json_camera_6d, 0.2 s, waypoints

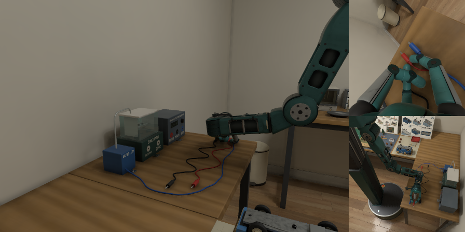R 240 97 1039, 32 52 79, -29 85 -44, 25, tips 0 30 106, 14 8 152, -14 8 152. Base. Camera 354, -1 -97 -23
{"arm": {"position": [0.240, 0.097, 1.039], "rotation": [0.901, 0.091, -0.425, -0.293, 0.848, -0.441], "gripper": 0.025, "thumb": [0.000, 0.030, 0.106], "index": [0.014, 0.008, 0.152], "middle": [-0.014, 0.008, 0.152]}, "base": [0.000, 0.000, 0.000]}

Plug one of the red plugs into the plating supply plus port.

{"arm": {"position": [0.241, 0.103, 1.042], "rotation": [0.901, 0.091, -0.424, -0.293, 0.848, -0.441], "gripper": 0.024, "thumb": [0.000, 0.030, 0.106], "index": [0.014, 0.008, 0.153], "middle": [-0.014, 0.008, 0.153]}, "base": [0.000, 0.000, 0.000]}
